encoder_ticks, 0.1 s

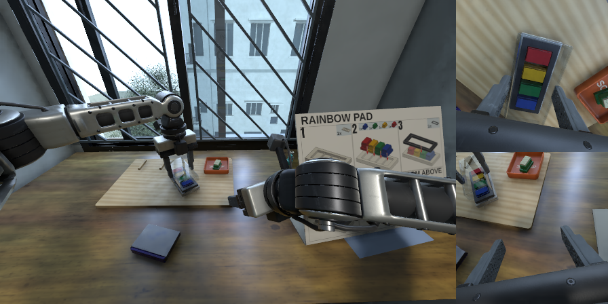R joints 85 25 -83 126 -132 75 -115, 410 48 101, 56 46 -69, 63 -78 0, 80. L joints 99 49 -96 85 96 -91 87, 502 284 63, 0 0 -100, 78 -62 0, 59. Torso joints 229. Base. Camera 127 24 377, 84 23 -50, 26 -96 0
3018,2336,1105,3485,550,2899,738,80,3176,2610,952,3018,3138,1011,3040,59,229,0,0,2048

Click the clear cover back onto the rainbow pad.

3018,2336,1105,3485,550,2899,738,80,3161,2611,949,3020,3129,1025,3042,50,229,0,0,2048
